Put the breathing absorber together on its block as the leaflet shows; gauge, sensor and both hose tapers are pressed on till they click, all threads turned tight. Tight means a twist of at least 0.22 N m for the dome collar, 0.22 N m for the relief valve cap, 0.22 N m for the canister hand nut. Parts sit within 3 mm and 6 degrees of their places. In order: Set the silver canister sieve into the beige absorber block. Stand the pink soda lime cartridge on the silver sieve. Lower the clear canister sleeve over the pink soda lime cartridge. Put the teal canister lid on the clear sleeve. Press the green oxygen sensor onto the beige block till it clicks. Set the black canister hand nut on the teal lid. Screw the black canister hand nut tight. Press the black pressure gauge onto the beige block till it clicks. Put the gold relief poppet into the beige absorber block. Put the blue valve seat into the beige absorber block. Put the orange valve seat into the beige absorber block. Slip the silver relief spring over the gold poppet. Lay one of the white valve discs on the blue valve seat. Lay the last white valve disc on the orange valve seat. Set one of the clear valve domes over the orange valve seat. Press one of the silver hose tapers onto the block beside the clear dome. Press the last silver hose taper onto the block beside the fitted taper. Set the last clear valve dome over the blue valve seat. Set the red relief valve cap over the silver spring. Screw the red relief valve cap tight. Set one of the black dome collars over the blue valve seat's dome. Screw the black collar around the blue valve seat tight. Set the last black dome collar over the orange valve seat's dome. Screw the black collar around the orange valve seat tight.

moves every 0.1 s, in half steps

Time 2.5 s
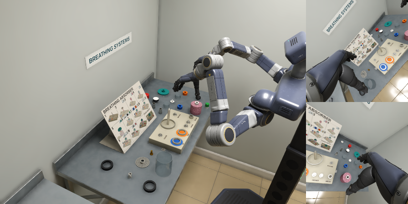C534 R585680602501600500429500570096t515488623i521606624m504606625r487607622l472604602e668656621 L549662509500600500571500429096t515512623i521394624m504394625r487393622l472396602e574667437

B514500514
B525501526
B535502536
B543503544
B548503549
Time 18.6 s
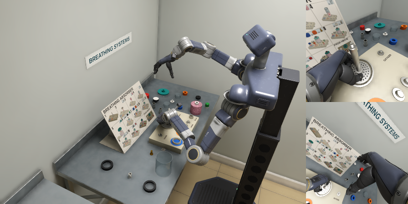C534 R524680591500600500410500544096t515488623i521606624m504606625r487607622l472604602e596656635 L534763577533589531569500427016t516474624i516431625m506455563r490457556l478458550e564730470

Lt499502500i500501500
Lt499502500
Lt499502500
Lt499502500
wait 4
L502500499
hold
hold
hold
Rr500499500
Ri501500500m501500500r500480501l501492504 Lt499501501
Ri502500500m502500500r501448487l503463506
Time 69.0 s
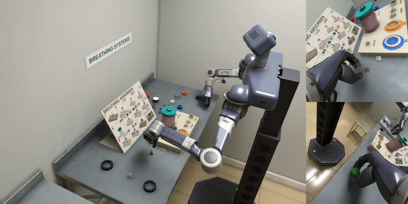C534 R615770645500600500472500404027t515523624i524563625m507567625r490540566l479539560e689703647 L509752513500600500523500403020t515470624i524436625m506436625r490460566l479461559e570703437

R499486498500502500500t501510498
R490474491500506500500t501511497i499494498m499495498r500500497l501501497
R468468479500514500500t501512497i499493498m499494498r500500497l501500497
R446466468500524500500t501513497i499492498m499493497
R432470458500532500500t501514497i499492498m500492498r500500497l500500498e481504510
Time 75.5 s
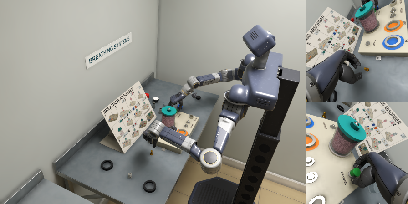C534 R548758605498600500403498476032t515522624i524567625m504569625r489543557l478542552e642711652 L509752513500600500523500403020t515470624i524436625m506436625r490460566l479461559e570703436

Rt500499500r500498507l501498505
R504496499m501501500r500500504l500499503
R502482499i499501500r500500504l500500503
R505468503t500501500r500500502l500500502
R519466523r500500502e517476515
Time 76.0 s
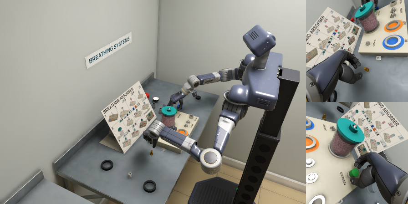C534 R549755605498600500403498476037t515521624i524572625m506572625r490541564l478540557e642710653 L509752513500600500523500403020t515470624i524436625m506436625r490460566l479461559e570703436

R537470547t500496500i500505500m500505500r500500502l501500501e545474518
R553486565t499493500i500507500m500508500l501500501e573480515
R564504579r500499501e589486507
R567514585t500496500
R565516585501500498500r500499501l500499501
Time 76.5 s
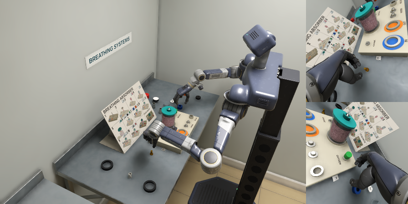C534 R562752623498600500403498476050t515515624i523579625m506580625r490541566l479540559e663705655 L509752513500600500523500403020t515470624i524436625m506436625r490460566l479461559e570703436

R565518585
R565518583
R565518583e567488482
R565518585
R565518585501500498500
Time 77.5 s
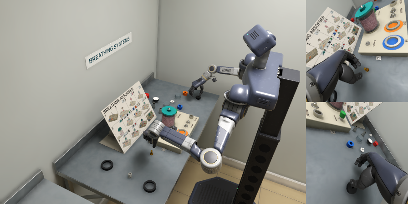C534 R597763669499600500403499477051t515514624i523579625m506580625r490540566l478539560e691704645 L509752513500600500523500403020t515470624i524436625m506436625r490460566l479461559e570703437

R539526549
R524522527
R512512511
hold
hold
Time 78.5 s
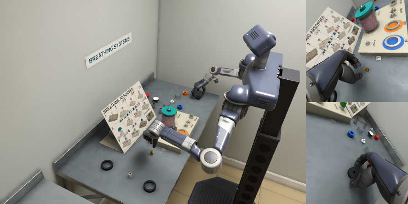C534 R603771677500600500403500477047t515516624i523577625m506578625r490540566l478539560e691707643 L509752513500600500523500403020t515470624i524436625m506436625r490460566l479461559e570703436

R501524498t500505500
R501514498t500504500i500495500m500495500
R502504499t500504500i500495500m500495500
Rm500495500
Rt500501500i501500500m501500500
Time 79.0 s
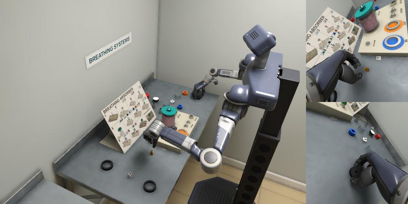C534 R603774677500600500403500476037t515519625i524572625m506572625r490540566l478539560e690709643 L509752513500600500523500403020t515470624i524436625m506436625r490460566l479461559e570703436

Rt500507498i500498499m500498499r500500499l501500499
Rt501514497i499495499m500495498r500500497l501500497
Rt501517496i499492498m499492497
Rr500500497l501500497
R501496498t501516497i499491499m500491498r500500497l501501497
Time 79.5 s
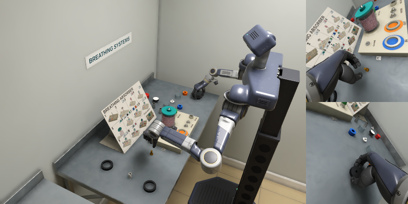C534 R603774677500600500403500476035t515522624i524571625m506572625r490540563l479539557e690709643 L509752513500600500523500403020t515470624i524436625m506436625r490460566l479461559e570703437

R497484495m500492498
R493472488500498500500r500500497l500500498
R481462468500494500500i499492498r500501497l500500498e501478513
R467456446500488500500e495476517
R453454428500484500500e487480519
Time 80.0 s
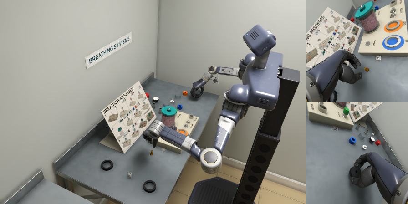C534 R597765668500600500404500470035t515521624i524571625m506572625r490540559l479540553e690705645 L509752513500600500523500403020t515470624i524436625m506436625r490460566l479461559e570703437

R446456420500484500500r500501498l500501498e480484522
R443456415500484500500e471484525
R443458415500484500500e462486527
R443458415498482501500r500501499l500501499e455486530
R443460415498482501500e444484531
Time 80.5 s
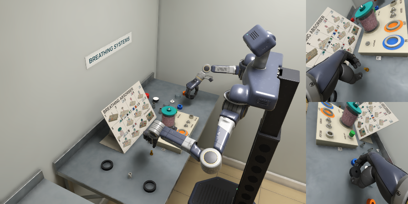C534 R581754645500600500410500455035t515522624i524571625m506572625r490542557l478541551e682700652 L509752513500600500523500403020t515470624i524436625m506436625r490460566l479461559e570703437

R443458415500484500500e439484530
R443458415500484500500t502516497r499501499e431484528
R445460416499482502500e425482526
R445460418499482502500e418480522
R445460416500484500500e411478518
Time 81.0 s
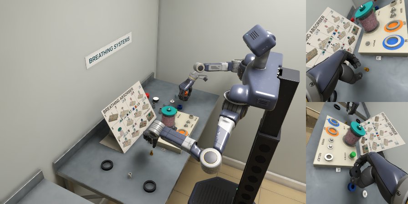C534 R567744625500600500418500443035t515521624i524571625m506572625r490543556l478541551e662695659 L509752513500600500523500403020t515470624i524436625m506436625r490460566l479461559e570703436

R443458415500484500500e404482510
R443458415499484502500e402480504
R445460418499484502500e400478495
R445460418499482502500e402474489
R445460418500482500500
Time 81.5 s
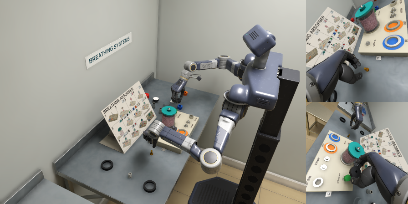C534 R549732600500600500429500429035t515521624i524571625m506572625r490543556l478541551e635688660 L509752513500600500523500403020t515470624i524436625m506436625r490460566l479461559e570703436

R445460418500484500500
R445462418498484501500e404478463
R450470423499486502500
R457480435499488502500
R472498458499492502500
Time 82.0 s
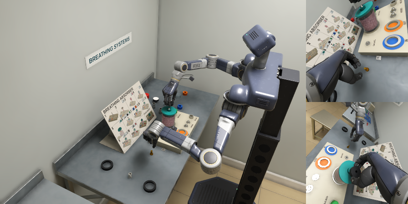C534 R535725579500600500439500421035t515521624i524571625m506572625r490543556l478541551e611683650 L509752513500600500523500403020t515470624i524436625m506436625r490460566l479461559e570703436

R489514480499494502500
R500514494
R502504501
hold
hold
hold
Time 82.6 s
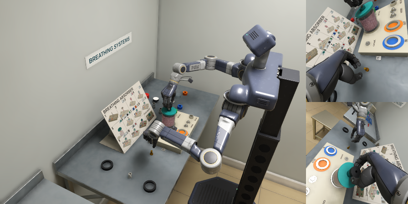C534 R534727578500600500441500419035t515521624i524571625m506572625r490543556l478541551e608684648 L509752513500600500523500403020t515470624i524436625m506436625r490460566l479461559e570703436

R504502499
R504508499
R504508501
R502506501
R502504501
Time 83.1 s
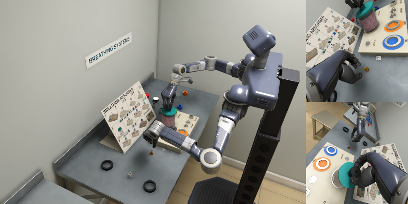C534 R534728577500600500441500419035t515521624i524571625m506572625r490543556l478541551e609685648 L509752513500600500523500403020t515470624i524436625m506436625r490460566l479461559e570703436

R502504501
R502502501
hold
hold
R502502501501528498500e504482507
R502502501501558498500
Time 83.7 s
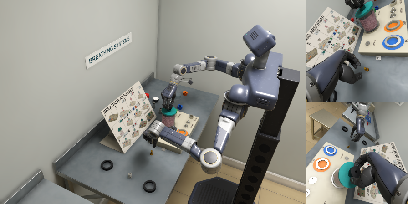C534 R534729577500600500439500421035t516521624i524571625m506571624r490543556l478541551e609684648 L509752513500600500523500403020t515470624i524436625m506436625r490460566l479461559e570703436

R504502501500574500500e506512502
R504502499500582500500e496562483
R504502501500590500500e481556470
R504502501500594500500
R504502501502596501500
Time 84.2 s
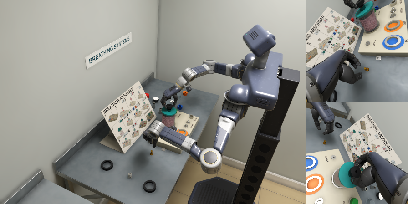C534 R535729578500600500402500483035t515521624i524571625m506571624r490543556l478541551e606691644 L509752513500600500523500403020t515470624i524436625m506436625r490460566l479461559e570703436

R504502501502596501500t502515497i499493499m500495499
R504502501500588500500t501506499i499497500m500498500e442496437
R504502501500576500500t500499500i500501500m500501500
R504502501502548499500t500498500i500502500m500502500
Rt500497500i500503500m500503500
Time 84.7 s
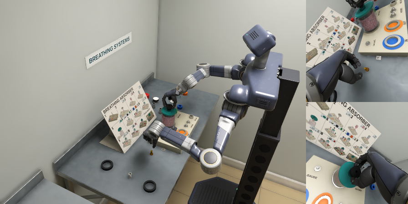C534 R535729577500600500417500556037t514520624i524572625m506573625r490543556l478541551e594691630 L509752513500600500523500403020t515470624i524436625m506436625r490460566l479461559e570703436

R504500501500504500500t500496500i500504500m500503500
Rm500503500
R504498501i500503500r500500503l500499504
R504498501500498500500t501499500r500499504l500499503
R502498499500476500500m500501500r500498507l501498506
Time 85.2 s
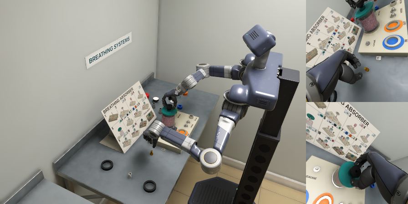C534 R535729578500600500419500559046t514516624i524577625m506577625r490542559l478541553e593691630 L509752513500600500523500403020t515470624i524436625m506436625r490460566l479461559e570703436

R501498498500448500500r500499504l501500503e529494541
R502500501500422500500r500501503l500500503
R504498501500408500500r500500502l500500502
R506498502498402501500r500500502e562504557
R504498501498402501500
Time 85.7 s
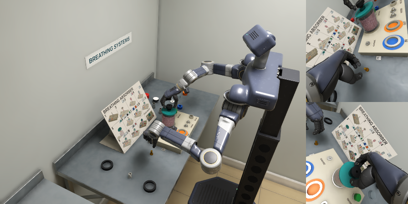C534 R535729577501600501400501502046t515516624i524577625m506578625r490541564l478540558e605691643 L509752513500600500523500403020t515470624i524436625m506436625r490460566l479461559e570703436

R502498501499406502500r500500501l501500501e535488532
R500498500498410501500r500499501
R501498502498412499500l501500501
R501498502500412500500r500499501
R502498501499408502500
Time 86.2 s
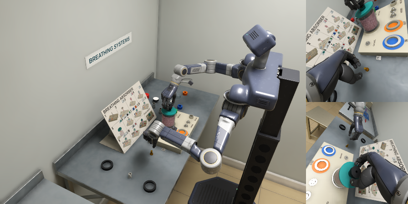C534 R535729578501600501440501420047t515516624i524577625m506578625r490540566l479539559e608691646 L509752513500600500523500403020t515470624i524436625m506436625r490460566l479461559e570703436

R502498501499404502500e452498461
R502498501499400502500
R502498501500398500500
R502498499500402500500t500505500i500495500m500496500e432460429
R502498501500414500500
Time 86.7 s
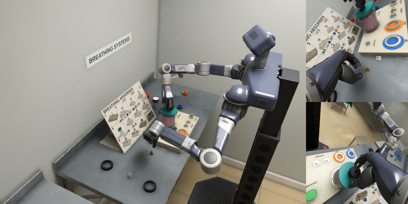C534 R535729577500600500527500404045t515517624i524576625m506577625r490540566l479539559e593687631 L509752513500600500523500403020t515470624i524436625m506436625r490460566l479461559e570703436

R503498503499434502500t500505500i500495500m500496500
R504500501500464500500t500504500i500495500m500496501
R504498501500498500500t500499500i500495500m500496501
R504500501502534501500t499499500i500499500m500495500e523506533
R503500503502564501500m501494500
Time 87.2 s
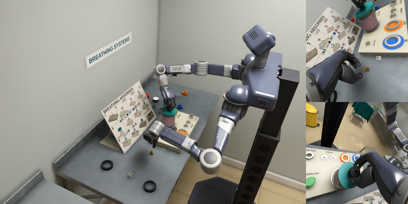C534 R535729577500600500546500411038t515518625i525571626m506570626r490540566l479539559e589685627 L509752513500600500523500403020t515470624i524436625m506436625r490460566l479461559e570703436

R503500503500584500500t500502499i499498499m500499499
R501500502499596502500t501509499i499494499m500496499r500500499l500500499e566524573
R501500502499602502500t502516497i499491498m499493497r500500497l500500497
R503500503498602501500t502519496i499490498m500491497e562504557
R504500501498596499500r500500497
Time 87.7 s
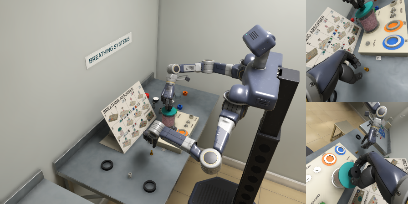C534 R534729577500600500462500408035t514520624i524570625m506570625r490540563l479539557e605689644 L509752513500600500523500403020t515470624i524436625m506436625r490460566l479461559e570703436

R504498501500590500500i498490498m500491497r500500497l501501498
R504500499500588500500t503517497l501501498e521510514
R504500499499588502500t504517497r500500497l501501498e505554487
R504498499499590502500r500501497l500500498e489560470
R504500499500594500500
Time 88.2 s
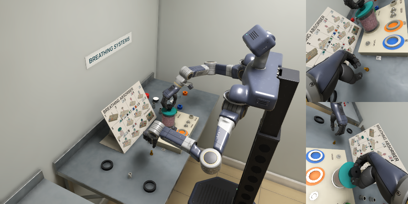C534 R534729578500600500406500466035t514520624i524570626m506570625r490540560l479541554e609695645 L509752513500600500523500403020t515470624i524436625m506436625r490460566l479461559e570703436

R504500499500598500500m500490497r500501497l500500498
R505500497502600501500e441494448
R505500497502594501500t502509499i500495499m500495499r500500499e436480442
R505500497502584501500t499500500i500499500m500499500r500500501l500500501
R505498497500560500500t500498500i500501500m500501500
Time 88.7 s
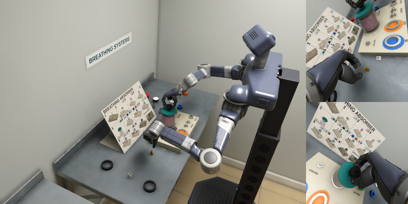C534 R534729578500600500413500549036t514520624i524571626m506571626r490541557l478541552e596694632 L509752513500600500523500403020t515470624i524436625m506436625r490460566l479461559e570703436

R505500497500528500500t500497500i499503500m500503500
R504500499t501496500i499504500m500503500r500500501
Ri500507500m500505499r500500502l500500502
Rt501498500i500505500m500505499
Rt501500500m500503499r500500502
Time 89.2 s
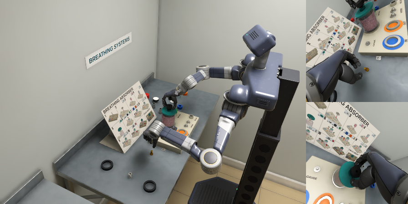C534 R535729577500600500420500559047t514515624i524578626m506577625r490541560l478541554e594694629 L509752513500600500523500403020t515470624i524436625m506436625r490460566l479461559e570703436

R502500501500484500500i500500499r500500502l500500502e509496515
R502500501500456500500m500499500
R503498503500430500500i500499500r500500502e543494557
R505498503500412500500r500500502l500500502
R504498501500404500500r500500502
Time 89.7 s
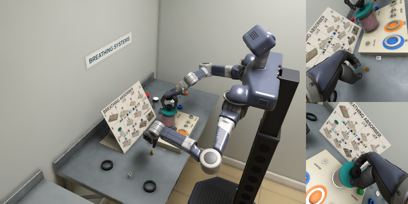C534 R535730577501600501401501516047t515516624i524578625m506578625r490541563l478540557e602693639 L509752513500600500523500403020t515470624i524436625m506436625r490460566l479461559e570703436

R502498501498402501500r500500502e552502545
R502498501498404501500r500500502e540488537
R501498502498410501500r500499502l501499502
R501498502498412501500
R501496502498412499500l501499501
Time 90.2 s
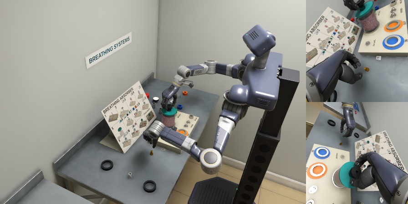C534 R535730577500600500424500435047t515516624i524577626m506578625r490540566l478540559e610693647 L509752513500600500523500403020t515470624i524436625m506436625r490460566l479461559e570703436

R502498501500408500500
R502498501499404502500e454494463
R502500501499402502500
R502498501499400502500
R504498499500400500500t500503500i500496500m500497500e431460432
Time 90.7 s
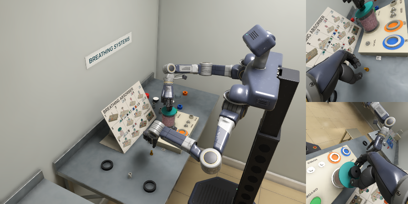C534 R535730577500600500494500400047t515516624i524577626m506578625r490540566l479539559e598691636 L509752513500600500523500403020t515470624i524436625m506436625r490460566l479461559e570703436

R502498501500410500500t500505500i500495500m500495500
R501498502499426502500t500505500i500495500
R504498501499454502500t500504500i500494500m500496500
R504498501500486500500t500499500i500494500m500496500
R504500501502524501500i500499500m500496500e515502522
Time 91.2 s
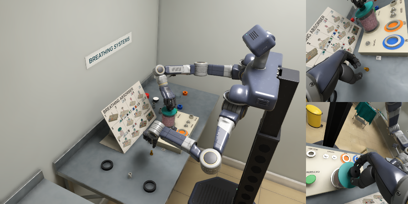C534 R535729577500600499555499416038t515518625i524571626m506572625r490540566l479539559e588685623 L509752513500600500523500403020t515470624i524436625m506436625r490460566l479461559e570703436

R503502503502556501500m500495500
R503502505500580500500t500508499i500496499m500499500
R503500503500594500500t501514498i499492498m500496498r500500498l500500498e566528573
R503498503500600500500t502519496i499489497m500493497r500500497
R502498501499602502500m500492497r500500497l501500497e562510557
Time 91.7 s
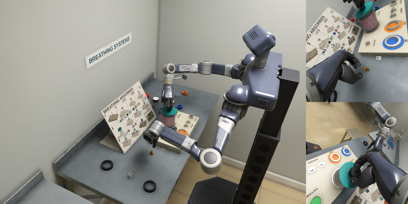C534 R535730577501600501495501400036t514520624i524570626m506571625r490540565l479539558e601690640 L509752513500600500523500403020t515470624i524436625m506436625r490460566l479461559e570703436

R502498501499598502500i499489498m500491497r500500497
R504498501499592502500r500500497l501501498
R504498499499588502500r500500497l500500498e523504516
R505500497500588500500e508544492
R504498499500592500500r500500497l500500498e493562471
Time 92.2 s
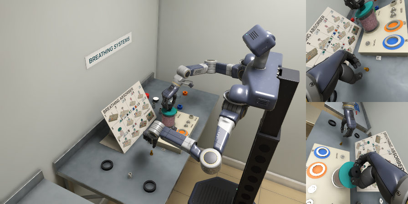C534 R534730577500600500415501447035t513520624i525569626m507570625r490540560l479540555e610694646 L509752513500600500523500403020t515470624i524436625m506436625r490460566l479461559e570703436

R504498499500598500500t505517497l500501498
R504500499500602500500
R505500497502602501500r500501498l500501498e443492450
R505498497502596501500t502510499i499494499m500495499r500501499l500500499e436482442
R505498497502584501500t500501500i500499500m500499500r500500501l500500501
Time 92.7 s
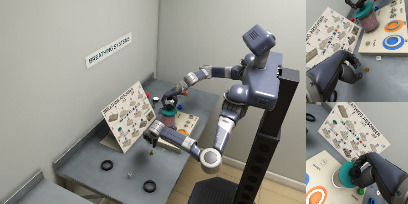C534 R534730578500600499404500527035t514520624i525570626m507571625r491540557l478541552e599697635 L509752513500600500523500403020t515470624i524436625m506436625r490460566l479461559e570703436

R505498497502562501500t500498500i500501500m500501500
R505500497501530498500t500497500i500502500m500502500
R504500499501508498500t501496500i500503500m500503500
Rt500496499i500508499m500504499r500500501l500499501
Rt501498500i499506499m500504499r500500502l501498503
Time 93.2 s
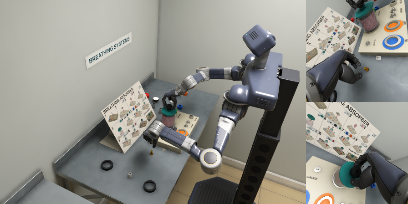C534 R535730577500600500420500560044t514516624i525575626m507576625r491540559l478540554e594697628 L509752513500600500523500403020t515470624i524436625m506436625r490460566l479461559e570703436

Rl501499504
R501498502500496500500i499500500m500501500r499501504
R501498502500474500500r499500504l500500503e514492524
R504498501500446500500r500501503
R506498502500422500500r500500502l500500502
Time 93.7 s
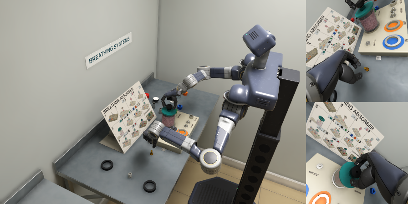C534 R534729577500600500412500548048t514515624i524578625m507578625r490540564l479539558e597696633 L509752513500600500523500403020t515470624i524436625m506436625r490460566l479461559e570703436

R504500501500406500500r500500502e557502560
R504498501498402499500
R502498501498404499500
R502498501498406501500e531488531
R502498501498408501500
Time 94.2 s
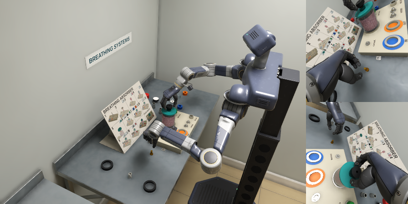C534 R535730577501600501407501464048t514515624i524578625m507578625r490540566l479539560e610695645 L509752513500600500523500403020t515470624i524436625m506436625r490460566l479461559e570703436

R501498502498408501500
R501498502498408501500
R501498502499408502500
R502498501500404500500e448484460
R502498499500400500500
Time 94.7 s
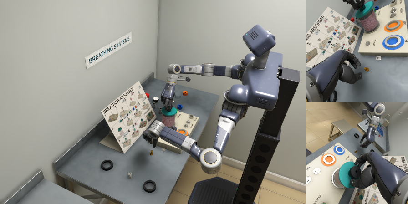C534 R535730578501600500466500406048t514515624i524578625m507578625r490540566l479539560e603694640 L509752513500600500523500403020t515470624i524436625m506436625r490460566l479461559e570703436

R502498499499398502500e431462439
R502498501499404502500t501505500i500495500m500496500
R501498502499416502500e441458431
R504498501500440500500t500505500i500495500m500496500
R504498501500472500500t500499500i500495500m500496500
